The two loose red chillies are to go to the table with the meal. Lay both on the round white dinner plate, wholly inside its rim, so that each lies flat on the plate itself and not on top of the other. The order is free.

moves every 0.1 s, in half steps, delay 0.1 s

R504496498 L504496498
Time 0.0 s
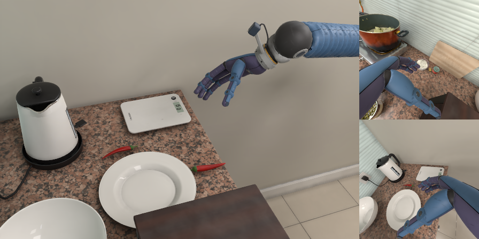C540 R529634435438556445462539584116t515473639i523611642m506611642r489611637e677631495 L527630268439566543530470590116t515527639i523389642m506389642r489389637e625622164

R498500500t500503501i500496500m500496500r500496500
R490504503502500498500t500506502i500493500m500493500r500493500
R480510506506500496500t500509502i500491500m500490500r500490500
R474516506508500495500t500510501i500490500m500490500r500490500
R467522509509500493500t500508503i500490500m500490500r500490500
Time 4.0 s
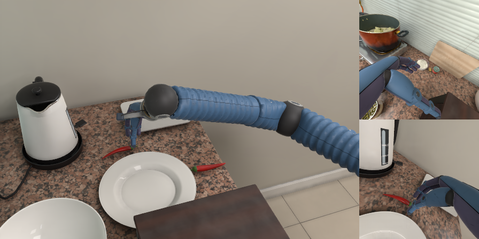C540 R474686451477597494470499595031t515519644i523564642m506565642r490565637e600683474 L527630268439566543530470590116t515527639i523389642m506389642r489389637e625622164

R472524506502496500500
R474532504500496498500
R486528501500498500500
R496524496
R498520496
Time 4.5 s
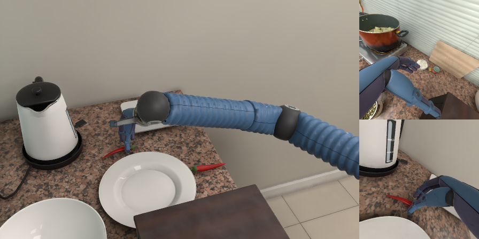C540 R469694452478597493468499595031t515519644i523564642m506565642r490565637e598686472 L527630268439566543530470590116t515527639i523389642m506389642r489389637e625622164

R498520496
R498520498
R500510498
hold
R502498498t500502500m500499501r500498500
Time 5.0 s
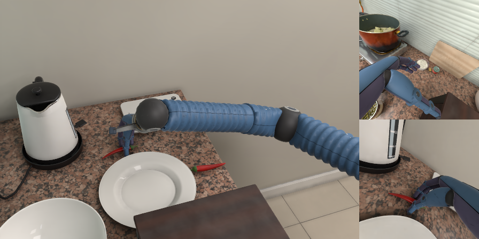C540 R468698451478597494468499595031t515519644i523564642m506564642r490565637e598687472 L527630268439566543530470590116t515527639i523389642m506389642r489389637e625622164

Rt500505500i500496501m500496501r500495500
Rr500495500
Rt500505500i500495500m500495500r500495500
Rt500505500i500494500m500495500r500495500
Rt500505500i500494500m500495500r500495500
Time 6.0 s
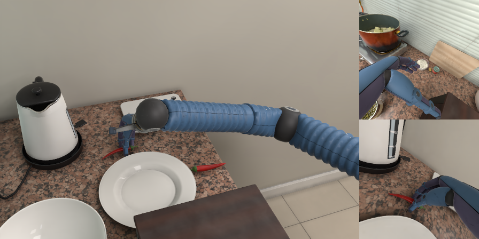C540 R468698452478597494468499595016t515527644i523556642m506559642r490554638e598687472 L527630268439566543530470590116t515527639i523389642m506389642r489389637e625622164

Ri499493498m500496499
Ri499493498
hold
hold
hold
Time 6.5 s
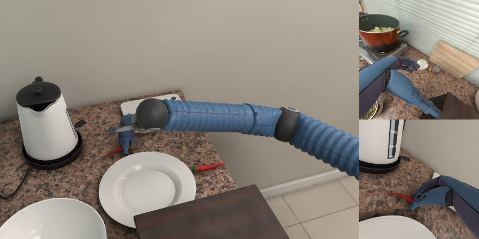C540 R468698452478597494468499595014t516528645i523556643m506558642r489554637e598687472 L527630268439566543530470590116t515527639i523389642m506389642r489389637e625622164

hold
hold
hold
R502488498
R504472498500498500500e492494495
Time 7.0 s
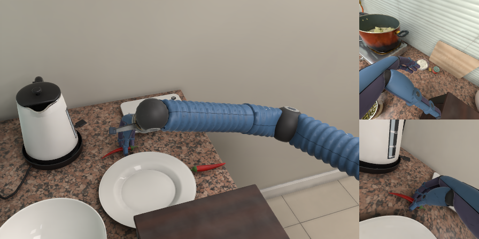C540 R468698451478597494468499595014t516528645i523556643m506558642r489553637e598687472 L527630268439566543530470590116t515527639i523389642m506389642r489389637e625622164

R506442496t500507500i499494498m500497499e487486493
R511420489500496500500t499506500i499495498
R529424461500492500500
R547438434500488500500
R561462416500484500500t500506500
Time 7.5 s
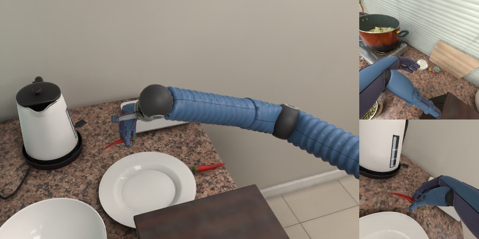C540 R473683444478597493463499593014t515528645i523556642m506558642r489553637e597683472 L527630268439566543530470590116t515527639i523389642m506389642r489389637e625622164

R566484408500484500500t501507500
R568496404500484500500t501507500e515498511
R568498404500484498500t501508500i499496499
R566506408498484498500
R561518415498486498500t501508499i499494498m499497499
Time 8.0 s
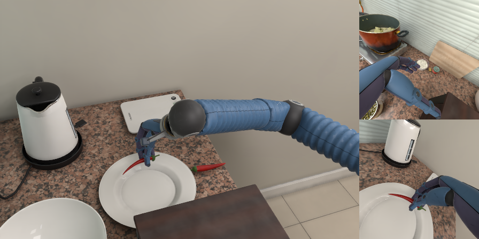C540 R490682420479597490450498586011t515530645i523555642m506557642r490552637e601682475 L527630268439566543530470590116t515527639i523389642m506389642r489389637e625622164

R547526436498490498500
R529528461m500496499
R515518483500496500500t501509500i499493498
R507506491500498500500t501506500i500495499
hold
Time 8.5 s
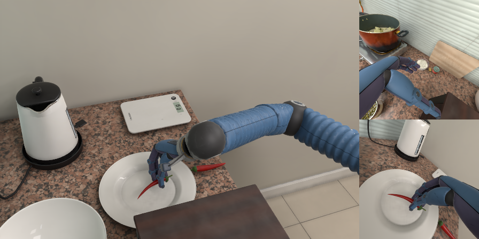C540 R496688411480597489445498584011t515530644i523554643m506557642r490552637e603684476 L527630268439566543530470590116t515527639i523389642m506389642r489389637e625622164

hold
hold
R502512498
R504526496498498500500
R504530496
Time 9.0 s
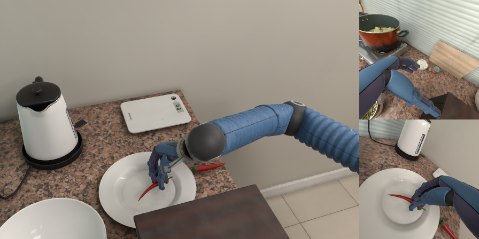C540 R496691410480597488445499584011t515529644i523554643m506556642r490552637e604684476 L527630268439566543530470590116t515527639i523389642m506389642r489389637e625622164

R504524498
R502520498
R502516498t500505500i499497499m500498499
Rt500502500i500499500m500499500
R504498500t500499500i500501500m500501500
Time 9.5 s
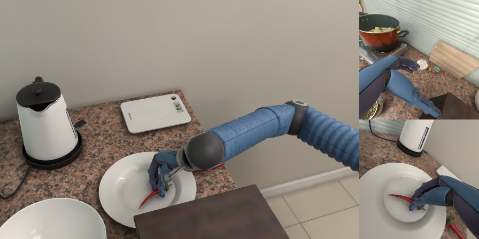C540 R496696410480597488445500583011t515529644i523554643m506557642r490552637e606684477 L527630268439566543530470590116t515527639i523389642m506389642r489389637e625622164

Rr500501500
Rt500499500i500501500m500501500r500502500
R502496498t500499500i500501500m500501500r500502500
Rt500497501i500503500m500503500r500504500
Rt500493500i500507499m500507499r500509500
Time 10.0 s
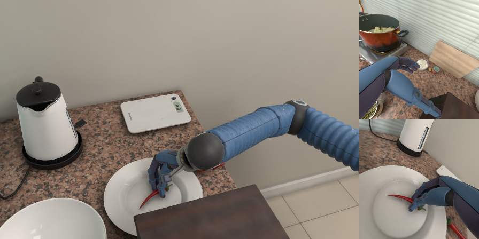C540 R497696410480597488445500583015t515527644i523556643m506558642r490554637e606684478 L527630268439566543530470590116t515527639i523389642m506389642r489389637e625622164

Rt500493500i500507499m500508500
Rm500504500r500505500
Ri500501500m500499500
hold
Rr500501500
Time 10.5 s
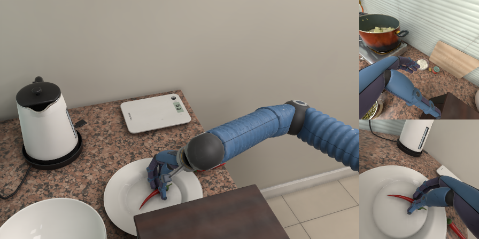C540 R497696410480597488445500583029t515520645i523563642m506564642r490563637e606684478 L527630268439566543530470590116t515527639i523389642m506389642r489389637e625622164

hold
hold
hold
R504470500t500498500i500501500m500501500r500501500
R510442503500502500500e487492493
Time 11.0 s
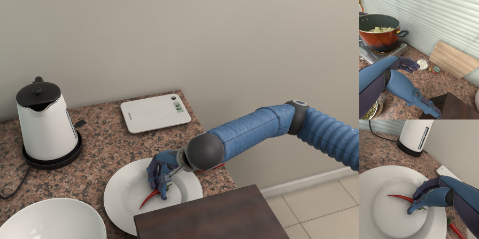C540 R497696410481597488445500583029t515520645i523563642m506564642r489564637e606684478 L527630268439566543530470590116t515527639i523389642m506389642r489389637e625622164

R525418512500508500500e492480499
R544416522502514500500
R569438536502518498500
R588464547500522498500
R595486552500522498500
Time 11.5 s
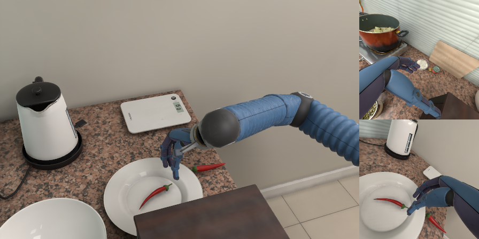C540 R510679418479597490456500590031t515518645i523564642m506565642r489565637e612674483 L527630268439566543530470590116t515527639i523389642m506389642r489389637e625622164

R595494552502522498500
R590506548502520498500e612364541
R584520545500520498500e609372527
R565528535498516498500
R542530523500510496500
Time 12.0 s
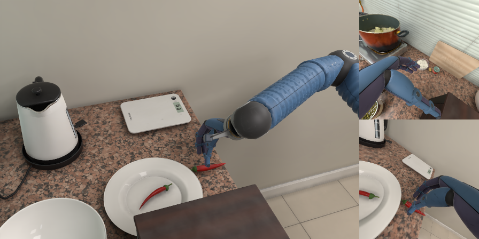C540 R531683430479598495473499596031t515518645i523564642m506565642r489565637e640641493 L528630267439566543530470590116t515527639i523389642m506389642r489389637e625622164

R521520510500504498500 L502498500
R510506505 L502498500
R504496500 L504496498
hold
hold
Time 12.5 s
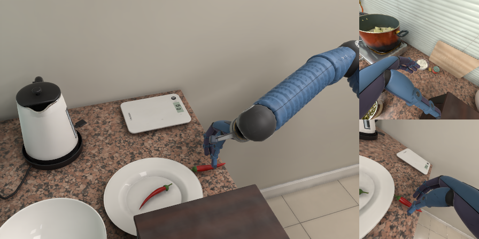C540 R533686432480598495474500597031t515518645i523564642m506565642r489565637e644638493 L527630268439566543530470590116t515527639i523389642m506389642r489389637e625622164

hold
R502496500
Rt500499500i500502500m500501500r500502500
R490510503
R474530506502502500500
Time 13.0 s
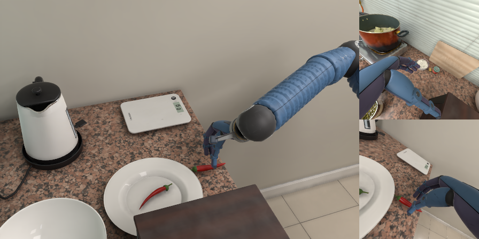C540 R532687432479598495474500597033t515517645i523566642m506565642r489566637e643638493 L528630268439566543530470590116t515527639i523389642m506389642r489389637e625622164

R472542506
R480542504
R492534499
R498526496
R500514496 L504496498
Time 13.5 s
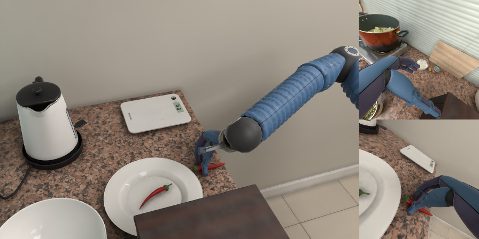C540 R527698433480598496475499597034t515517645i523566642m506565642r489567637e638643492 L527630268439566543530470590116t515527639i523389642m506389642r489389637e625622164

hold
hold
Rt500502500i500497500m500498501r500498500
Rt500505500i500495500m500496501r500496500
Ri500495500r500496500
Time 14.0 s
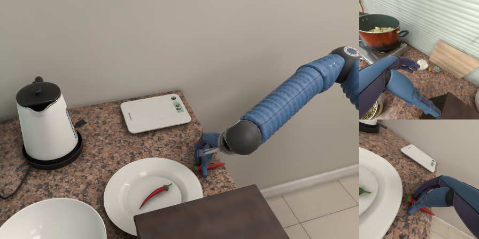C540 R527698433480598496475499597030t515519644i523563642m506564642r489565637e638643492 L527630268439566543530470590116t515527639i523389642m506389642r489389637e625622164

Rt500505500i500495500m500495500r500496500
Rt500505500i500495500m500495500r500496500
Rt500505500i500495500m500495500r500496500
Rt500505500i500495500m500496501r500496500
Rt500499500i499499500m500496501r500496500
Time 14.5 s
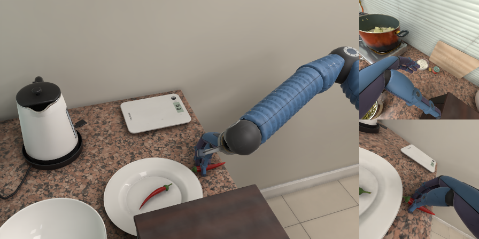C540 R527698433480598496475499597018t515524644i524556643m506558642r489558637e638643492 L527630268439566543530470590116t515527639i523389642m506389642r489389637e625622164

Rt500499500m500495500r500496500
Rm499494500r500495500
Rt500503500i500497499m499500500r500495500
Rt500508500i500495498m500500499
Rt500512500i499494498m500500499
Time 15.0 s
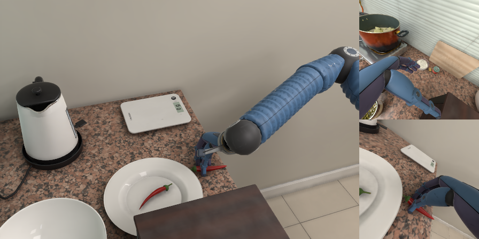C540 R527698433480598496475499597017t515523644i523555642m506555642r489552637e638643492 L527630268439566543530470590116t515527639i523389642m506389642r489389637e625622164

Rt500512500i499494498m500499499
Rm500498500
Ri499493498r500498499
hold
hold
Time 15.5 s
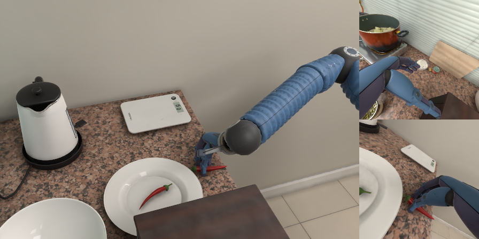C540 R527698433480598496475499597015t515525644i523555642m506555642r489552637e638643492 L527630268439566543530470590116t515527639i523389642m506389642r489389637e625622164

R508494503
R513490509
R513484511
R511476507t499507500i499495498m500499500
R508458503
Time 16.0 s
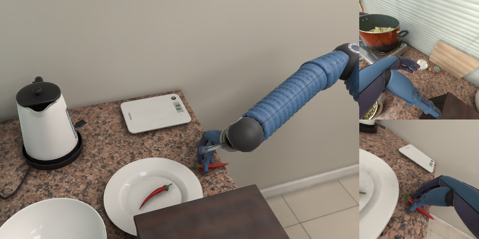C540 R529696435480598496475499597015t515525644i523555643m506555642r489552637e641639493 L527630268439566543530470590116t515527639i523389642m506389642r489389637e625622164

R500442498500496500500
R481430490500490500500t500507500
R458430479500484500500
R431452468500480500500
R414480459500478500500t500509500i499494498m500499499
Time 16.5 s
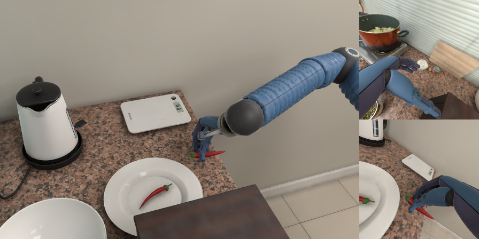C540 R521681431480598494465499594016t515525644i523555643m506555642r489552637e633649492 L528630268439566543530470590116t515527639i523389642m506389642r489389637e625622164

R404496456500476500500t500510500 L502498498
R404498454500474502500t500511500i499493497e387636445 L504496498
R404496452500474502500e396612439
R406496454500476502500e404582436
R412510455502478502500 L506498497
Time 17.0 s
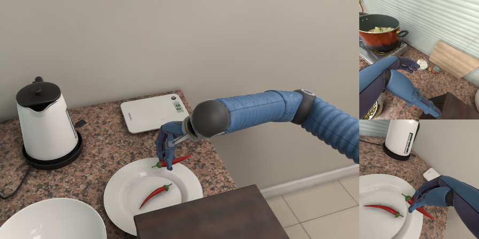C540 R496681420483598489445500584015t515525644i523555642m506555642r489552637e605680478 L527630268439566543530470590116t515527639i523389642m506389642r489389637e625622164

R420520461502482504500 L502498500
R444526475500486504500
R469526485500492502500
R489514493500496502500 L506496499
R498504496t500507500i500495498
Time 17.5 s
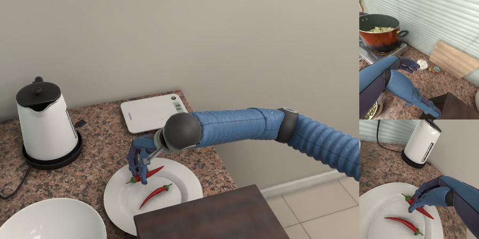C540 R483687414484598487437499577015t515525644i523555642m506555642r489552637e596687470 L527630268439566543530470590116t515527639i523389642m506389642r489389637e625622164

hold
hold
hold
hold
hold
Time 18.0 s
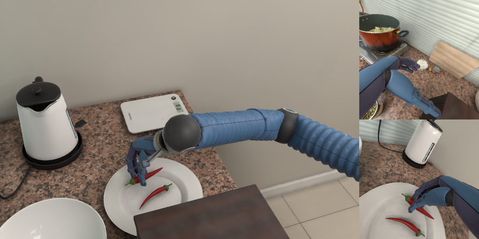C540 R482688414483598487436499577016t515525644i523555642m506555642r489552637e597687471 L527630268439566543530470590116t515527639i523389642m506389642r489389637e625622164

R504510498
R504526498
R504530498
R504524498
R504518498t501507500m500500501
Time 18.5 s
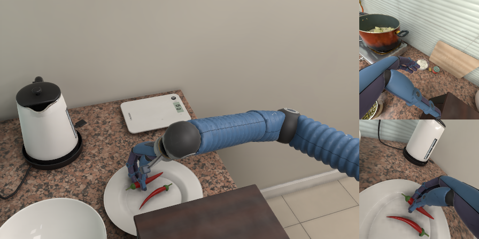C540 R483694413483598487437499577016t515525644i523555642m506555642r489552637e599689472 L527630268439566543530470590116t515527639i523389642m506389642r489389637e625622164

R502514500t500505500i499496499m500500501
R502506500t500502500i500499500m500500499r500499500
Rt499500500i500500499m500500499r500501500
R504496498t500499500i500500499m500501499
Rt500499500i500501500m500501500r500501500
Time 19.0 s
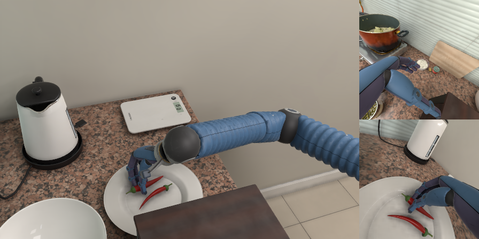C540 R483696413483598487437499577018t515523644i523556642m506556642r489553638e599689472 L527630268439566543530470590116t515527639i523389642m506389642r489389637e625622164

Rt500499500i500501500m500502500r500501500
R502496500t500497500i500503500m500503500r500503500
Rt500493500i500508500m500507500r500508500
Ri500507500r500510500
Rt500495500i500504500m500504500
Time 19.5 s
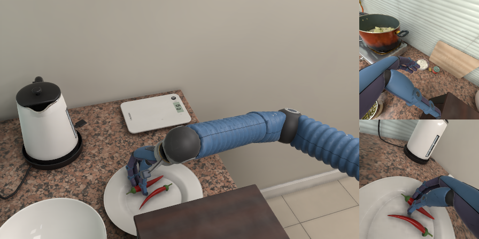C540 R483697414483598487437499577031t515517644i524564642m506563642r489561638e599689472 L527630268439566543530470590116t515527639i523389642m506389642r489389637e625622164

Rt500497500
hold
hold
hold
Rt499500500
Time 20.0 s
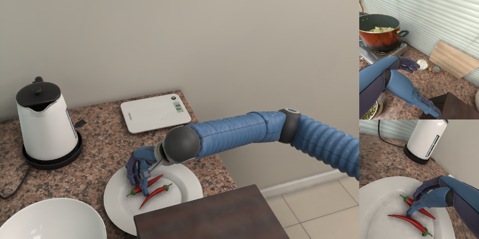C540 R483697414483598487437499577035t515515644i524565642m506564642r489565638e599689472 L527630268439566543530470590116t515527639i523389642m506389642r489389637e625622164

Rt500501500
R502496498
Rt500501500
Rt500501500
Rt500503500
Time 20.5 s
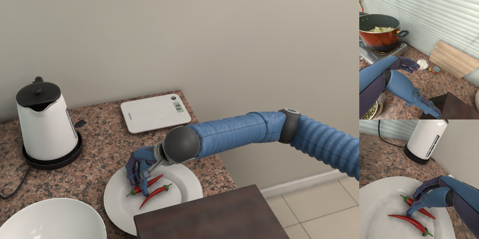C540 R483697413483598487437499577034t515516644i524565642m506564642r489565638e599689472 L528630268439566543530470590116t515527639i523389642m506389642r489389637e625622164

Rt500504500i499498499
Rt500506501i499496499m500499500
R504482500t500503501i499498500m499500500r500502500
R504458500t500495500i500506501m500506501r500507500
R512428499t500485499i501515501m500513501r500512500
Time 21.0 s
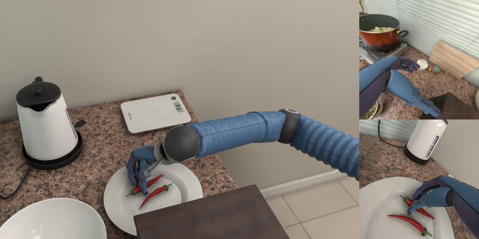C540 R483693414483598487437499577031t515519645i522564642m506565642r489568638e598689472 L527630268439566543530470590116t515527639i523389642m506389642r489389637e625622164

R526408496t500484498i501515500m500514500r500512500e485480493
R547402490e492472501 L504496498
R569412484t500496499
R584430477e518468519
R588438474e524456524
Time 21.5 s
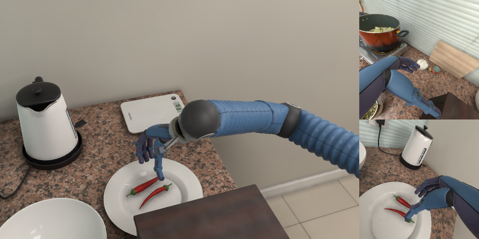C540 R496672411483598488437499577060t515504643i523579642m506579642r489579638e599681473 L527630268439566543530470590116t515527639i523389642m506389642r489389637e625622164

R580446477e522456520
R563462481e517466517
R539474487e511474509
R520488494
hold
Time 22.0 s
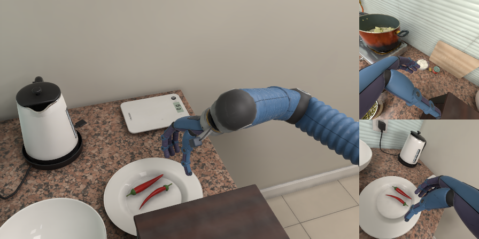C540 R509664407483598488437499577061t515504643i523579642m506579642r489579638e604672478 L527630268439566543530470590116t515527639i523389642m506389642r489389637e625622164

hold
hold
hold
hold
hold
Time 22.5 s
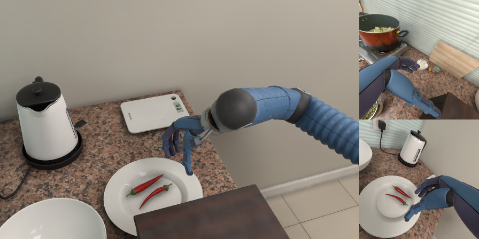C540 R509664407483598487437499577061t515504643i523579642m506579642r489579638e604672478 L527630268439566543530470590116t515527639i523389642m506389642r489389637e625622164

hold
hold
hold
hold
hold
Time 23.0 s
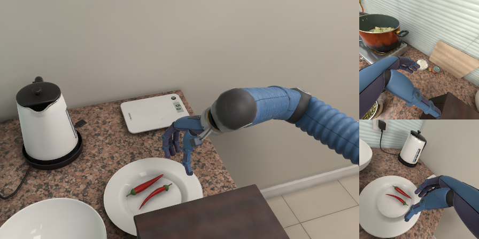C540 R509664407483598487437499577061t515504643i523579642m506579642r489579638e604672478 L527630268439566543530470590116t515527639i523389642m506389642r489389637e625622164

hold
hold
hold
hold
hold
